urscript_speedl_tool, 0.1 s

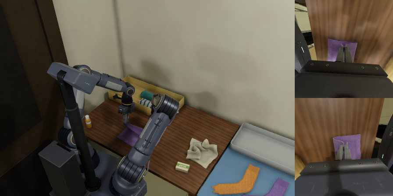R -23 1301 1283, -13 97 -19, -56 -23 -80, 4. L -202 1302 1402, -14 97 -20, 55 24 80, 4. Base. Camera 1376, -3 63 78, 100 5 0

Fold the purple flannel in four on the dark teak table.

speedl(in_tool([0.000, 0.048, 0.035, -0.18, 0.00, 0.00]), a=5) # right
rq_move(255) # right
speedl(in_tool([0.001, -0.037, 0.041, 0.16, 0.00, 0.00]), a=5) # left
rq_move(247) # left
set_base([0.000, 0.000, 0.00])
